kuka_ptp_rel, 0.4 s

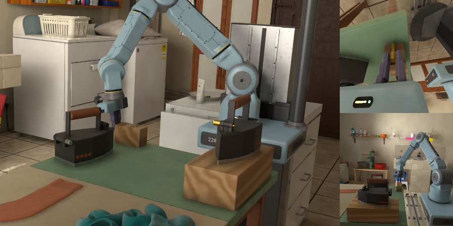R joints 73 43 28 113 -33 43 -132, 344 -343 57, -1 16 -99, -100 2 1, 13. Torso joints 520. Base. Camera 1660 542 467, -87 -45 -22, -47 88 6

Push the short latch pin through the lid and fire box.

PTP_REL {A1 1.20, A2 -4.48, A3 1.84, A4 -1.54, A5 0.38, A6 5.87, A7 -3.05}
GRIP(0.0)
